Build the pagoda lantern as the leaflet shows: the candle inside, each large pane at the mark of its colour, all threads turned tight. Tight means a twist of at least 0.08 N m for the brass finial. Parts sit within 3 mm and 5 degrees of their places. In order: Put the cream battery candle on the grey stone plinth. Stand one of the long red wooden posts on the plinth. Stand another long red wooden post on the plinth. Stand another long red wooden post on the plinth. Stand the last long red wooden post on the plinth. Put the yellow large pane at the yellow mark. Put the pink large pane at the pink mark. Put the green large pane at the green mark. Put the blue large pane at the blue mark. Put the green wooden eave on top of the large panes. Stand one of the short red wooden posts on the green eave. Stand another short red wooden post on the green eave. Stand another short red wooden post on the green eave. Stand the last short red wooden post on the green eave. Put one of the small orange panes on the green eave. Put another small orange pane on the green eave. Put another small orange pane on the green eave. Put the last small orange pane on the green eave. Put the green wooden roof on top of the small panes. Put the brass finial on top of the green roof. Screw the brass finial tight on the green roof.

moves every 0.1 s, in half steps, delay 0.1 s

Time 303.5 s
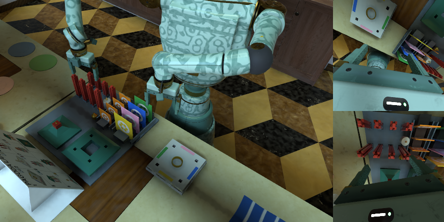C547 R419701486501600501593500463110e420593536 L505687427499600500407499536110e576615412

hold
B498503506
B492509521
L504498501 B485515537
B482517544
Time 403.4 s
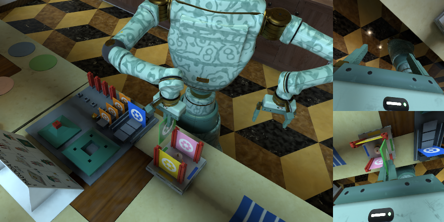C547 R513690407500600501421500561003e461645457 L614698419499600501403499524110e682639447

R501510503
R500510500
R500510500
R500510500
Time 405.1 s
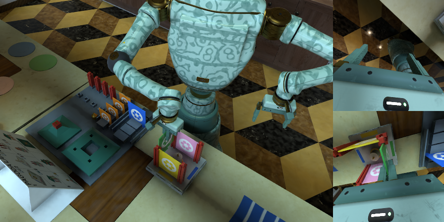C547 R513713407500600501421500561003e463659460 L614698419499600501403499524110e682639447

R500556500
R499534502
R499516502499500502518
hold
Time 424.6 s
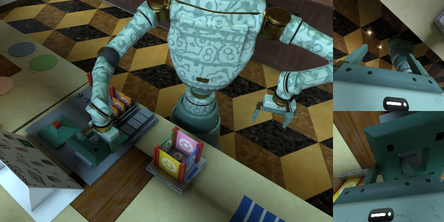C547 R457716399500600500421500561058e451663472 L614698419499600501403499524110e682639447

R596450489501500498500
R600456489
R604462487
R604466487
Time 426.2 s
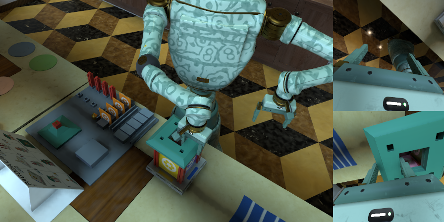C547 R536701389500600500421500561058e493654448 L614698419499600501403499524110e682639447

hold
hold
R499498502502500501500
hold
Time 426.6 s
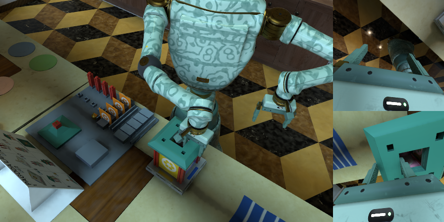C547 R537703389500600500421500561058e494654448 L614698419499600501403499524110e682639447

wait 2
R499500502
R499504502
R499508502
R500508500
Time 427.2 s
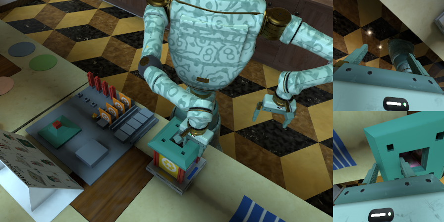C547 R537704389500600500421500561058e494655448 L614698419499600501403499524110e682639447

R500506500
R499506502
R501506503
R499506502
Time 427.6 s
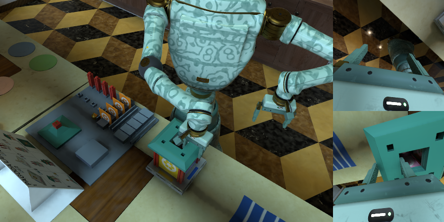C547 R536706389500600500421500561058e495656449 L614698419499600501403499524110e682639447

R499506502
R501506503
R501508503501500503500
R500506500
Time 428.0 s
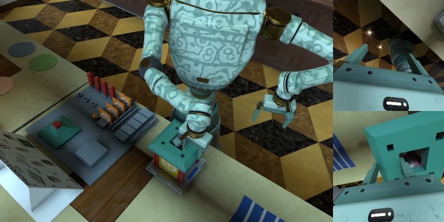C547 R537708389500600500421500561058e495657449 L614698419499600501403499524110e682639447

R500504500
hold
R501498503500500500500
hold
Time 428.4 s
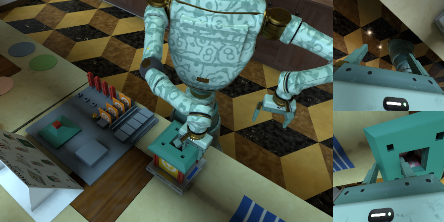C547 R537709389500600500420500561058e495657449 L614698419499600501403499524110e682639447

hold
R499500502500500500518
hold
hold
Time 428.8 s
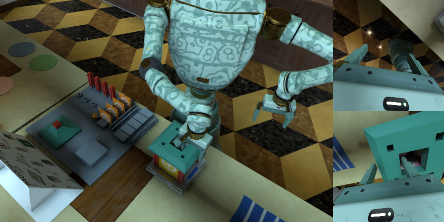C547 R536709389500600500420500561076e495657449 L614698419499600501403499524110e682639447

hold
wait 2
R502480501
R499460502
R489442509
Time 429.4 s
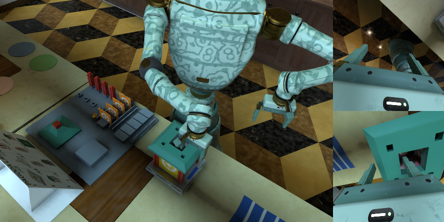C547 R537708389500600500421500561076e495657449 L614698419499600501403499524110e682639447

R474436521
R447452541500506500500
R425474560501516498464
R415492570503526499500
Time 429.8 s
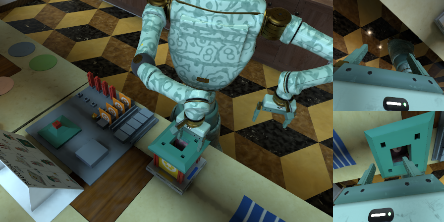C547 R529696395500600499422501563076e479654451 L614698419499600501403499524110e682639447

R415500573503534499500
R419508575503536499500
R419512578503538499500
R418514579503538499500
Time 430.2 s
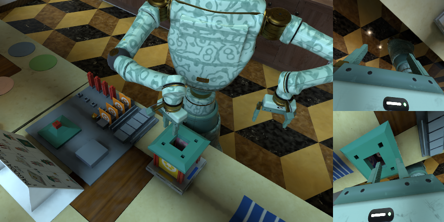C547 R513696408500600499437501578040e462654459 L614698419499600501403499524110e682639447

R421516579503540499500
R422518580504540501500
R426520582504538501500
R426520582503538499500
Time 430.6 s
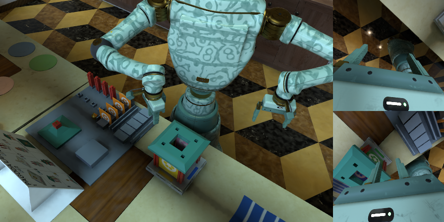C547 R497699424500600499461501592040e444653474 L614698419499600501403499524110e682639447

R429520582502538501500
R429522585502538501500
R431522586503538499500
R432522587501538498500
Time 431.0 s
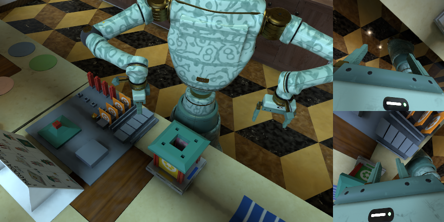C547 R480704443500600500491500600040e429650500 L614698419499600501403499524110e682639447

R435524586500538500500
R437524588502538501500
R437524588503538499500
R438524589501538498500
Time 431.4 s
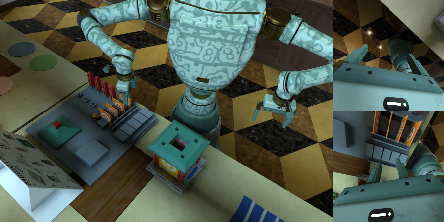C547 R468709459500600500516500599040e425645518 L614698419499600501403499524110e682639447

R440524590500536500500
R444524590502536501500
R447524587502536501500
R452520579500532500500
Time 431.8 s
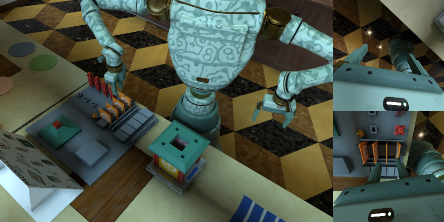C547 R455714478501600500542499591040e425630538 L614698419499600501403499524110e682639447

R462516566500526500500
R474512548500518500500
R485508529500512500500
R493504514
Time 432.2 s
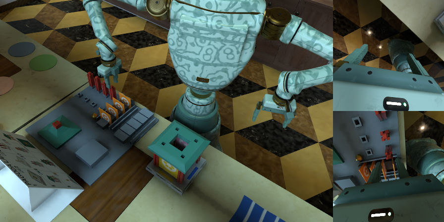C547 R447718492501600500559499580040e428620548 L614698419499600500403499524110e682639447

hold
hold
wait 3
R501500498
hold
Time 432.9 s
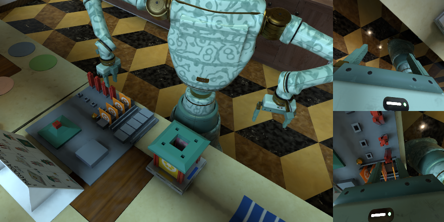C547 R446719494501600500561499579040e429618549 L614698419499600500403499524110e682639447

hold
hold
R500514500
R500532500
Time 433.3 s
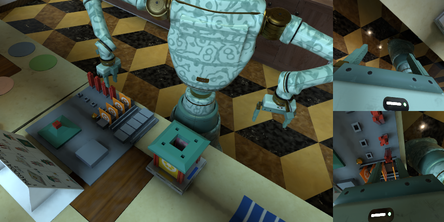C547 R446719494501600500561499579040e429619548 L614698419499600500403499524110e682639447

R500554500
R501568498
R500566500
R499552502
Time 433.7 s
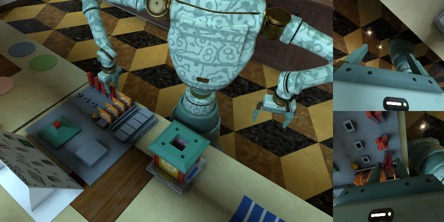C547 R446731493501600500561499579040e426625544 L614698419499600501403499524110e682639447

R499532502
R500514500
hold
R500500500
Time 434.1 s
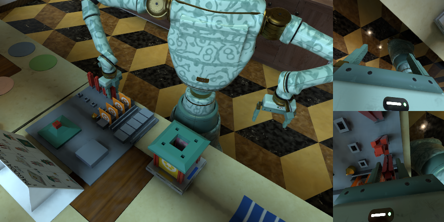C547 R446737493501600500561499579040e425630541 L614698419499600500403499524110e682639447

R500500500500500500460
hold
hold
hold
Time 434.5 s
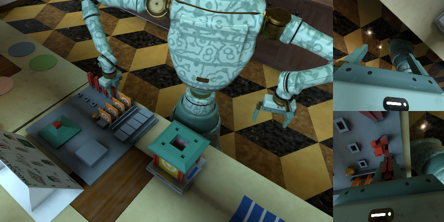C547 R446737493501600500561499579022e425630541 L614698419499600501403499524110e682639447

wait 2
R500482500
R500462500
R502440497
R505424489
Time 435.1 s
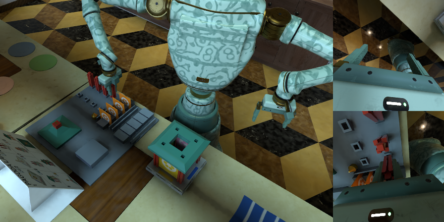C547 R446730493501600500561499579022e426626543 L614698419499600501403499524110e682639447

R510414475
R514412459
R519416440
R524424431
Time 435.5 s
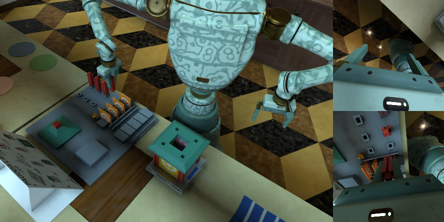C547 R448714487501600500561500579022e427621546 L614698419499600500403499524110e682639447

R529432423
R533440418
R537448416
R539452413
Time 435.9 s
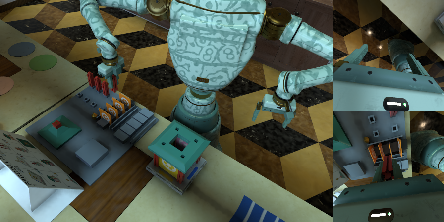C547 R455699468501600500561499579022e424633533 L614698419499600500403499524110e682639447

R543456410e499560392
R546460410e507548388
R548464409e517536385
R552468412
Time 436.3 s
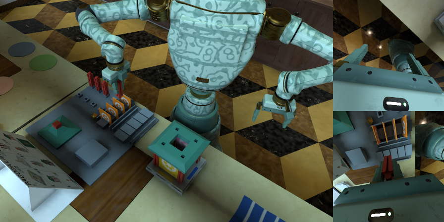C547 R464691449501600501561499579022e425644510 L614698419499600500403499524110e682639447

R553472413
R557474415
R561476416
R563478417
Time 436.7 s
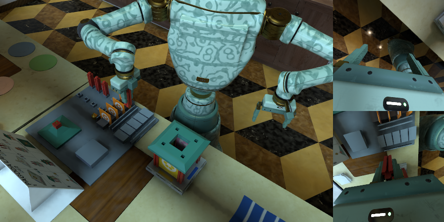C547 R476685431500600501561499579022e433645487 L614698419499600500403499524110e682639447

R564482418
R566484419498500499500
R569488421
R572492424
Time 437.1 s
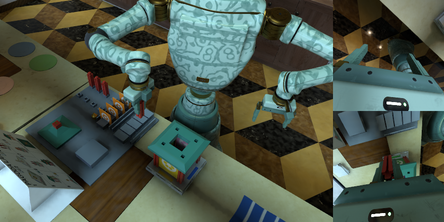C547 R490682414500600501561499579022e446642469 L614698419499600500403499524110e682639447

R574494425e580504431
R576496426
R578502430
R580506431
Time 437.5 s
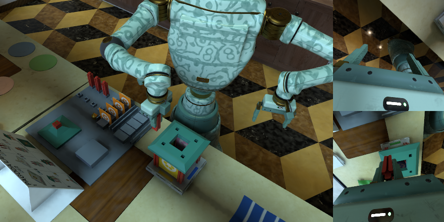C547 R504681400500600501561499579022e459642458 L614698419499600500403499524110e682639447

R582514435
R579520438
R567528449
R553532462
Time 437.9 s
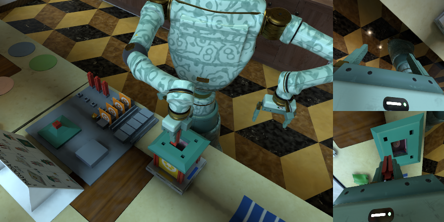C547 R523685385500600501561499579022e486641446 L614698419499600501403499524110e682639447

R532532478
R514526490
R502516497
hold
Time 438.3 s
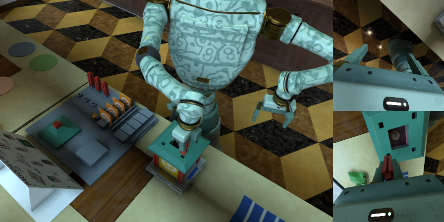C547 R527690382500600500561500579022e492643446 L614698419499600501403499524110e682639447

hold
hold
R499502502
R499506502
R500510500
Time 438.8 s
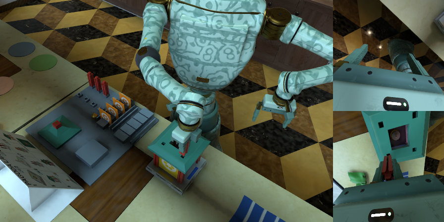C547 R527690382500600500561500579022e492643446 L614698419499600501403499524110e682639447

R500510500
R500510500
R499510502
R499510502
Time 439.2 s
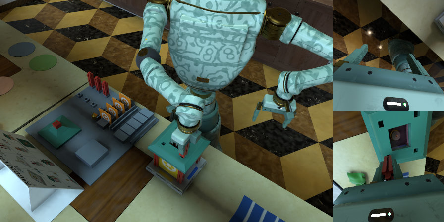C547 R527693382500600500561500579022e493645446 L614698419499600501403499524110e682639447

R499508502
R502508501
R500510500
R500510500
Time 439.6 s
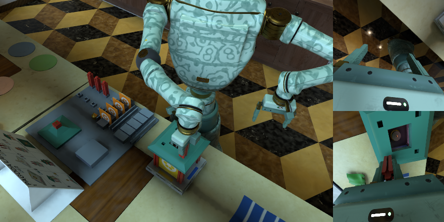C547 R527695382500600500561500579022e493646446 L614698419499600501403499524110e682639447

R499510502
R499508502
hold
hold
R500500500
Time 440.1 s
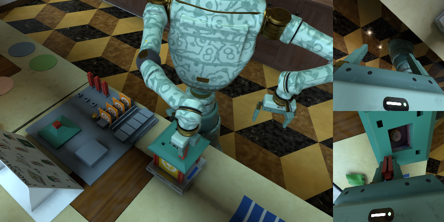C547 R527697382500600500561500579022e493647446 L614698419499600500403499524110e682639447

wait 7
R500500500500500500518
hold
hold
hold
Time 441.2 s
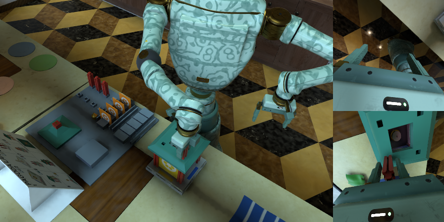C547 R527697382500600500561500579040e493647446 L614698419499600501403499524110e682639447

hold
R499498502
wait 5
R501498503
hold
hold
R500496500
R500482500
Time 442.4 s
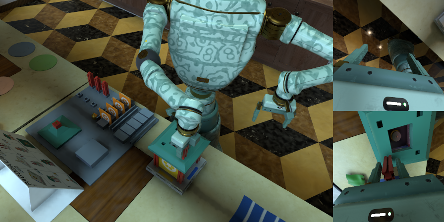C547 R527696382500600500561500579040e492647446 L614698419499600501403499524110e682639447

R500462500
R499438502
R501418503
R497402505
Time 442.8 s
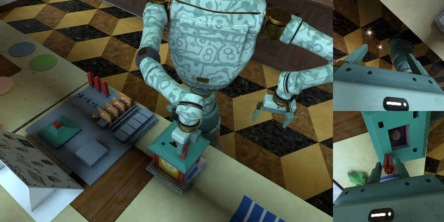C547 R527689382500600500561500579040e492643446 L614698419499600501403499524110e682639447

R488398514
R468408532
R448430554
R431458571
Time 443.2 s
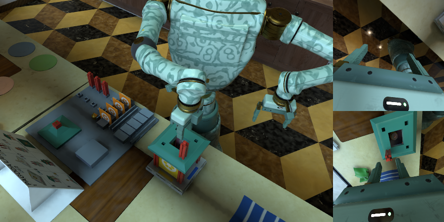C547 R524669385500600499561501579040e487632446 L614698419499600501403499524110e682639447

R425484580
R425504584
R426514585
R426524585
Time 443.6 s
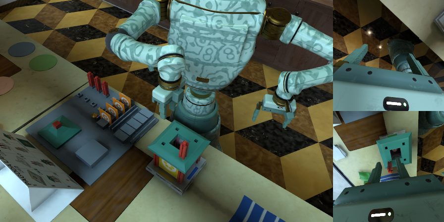C547 R509664401500600499561501579040e463631454 L614698419499600501403499524110e682639447

R426530585
R429534585e421530575
R432536584e431534579
R432540584
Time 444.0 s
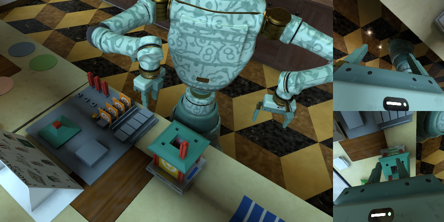C547 R494669418500600499561501579040e445635469 L614698419499600501403499524110e682639447

R433540585
R435544586
R436546585
R437546583
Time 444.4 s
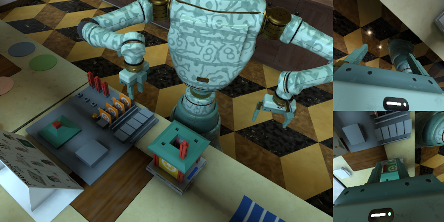C547 R480678435500600499561500579040e432641488 L614698419499600501403499524110e682638447

R440546583
R440546583
R440548583
R442548584
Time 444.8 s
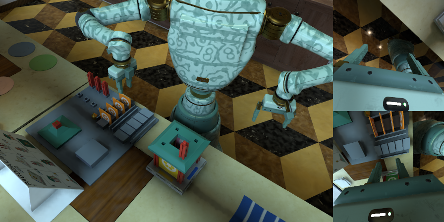C547 R467688453501600500561499579040e425642512 L614698419499600501403499524110e682638447

R445548583
R445548583
R445548583
R446548582
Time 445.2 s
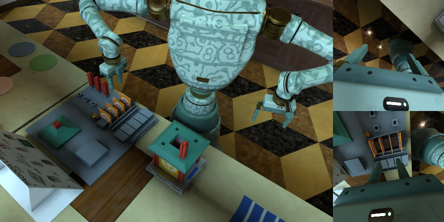C547 R455698470501600500561499579040e424631535 L614698419499600501403499524110e682638447

R447550583499500502500
R449552584
R450550582
R457544570
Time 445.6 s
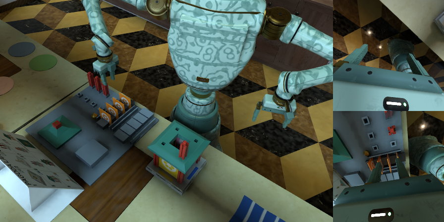C547 R444710488501600500561500579040e429617549 L614698419499600501403499524110e682638447

R467536558
R476526542
R483516527
R493508514
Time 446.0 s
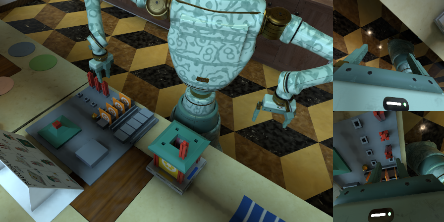C547 R436718501501600500561500579040e432612553 L614698419499600501403499524110e682638447

hold
hold
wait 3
R501500498
hold
